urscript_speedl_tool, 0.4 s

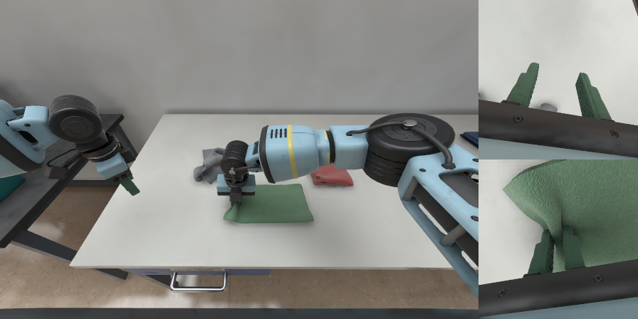R -10 501 288, -1 100 0, 100 1 1, 14. L -303 375 271, 1 100 1, -64 0 77, 50. Base. Head 0 46. Camera 1319, 0 72 70, 100 0 0

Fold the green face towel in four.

speedl(in_tool([-0.001, 0.015, -0.001, 0.00, 0.00, 0.00]), a=5) # right
rq_move(243) # right
speedl(in_tool([0.000, 0.000, 0.000, 0.00, 0.00, 0.00]), a=5) # left
rq_move(139) # left
set_base([0.000, 0.000, 0.000])
set_head([0.00, 0.00])
